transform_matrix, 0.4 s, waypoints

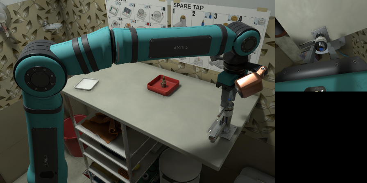R 426 -571 139, 0 0 -100, 88 -47 0, 40. Camera -261 -525 629, 76 32 -56, 34 -94 -7
matrix: 0.467 0.884 0.002 0.426 0.884 -0.467 0.000 -0.571 0.001 0.002 -1.000 0.139; gripper: 0.040

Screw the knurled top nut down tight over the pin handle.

matrix: -0.457 0.890 0.002 0.427 0.890 0.457 -0.001 -0.571 -0.002 0.002 -1.000 0.139
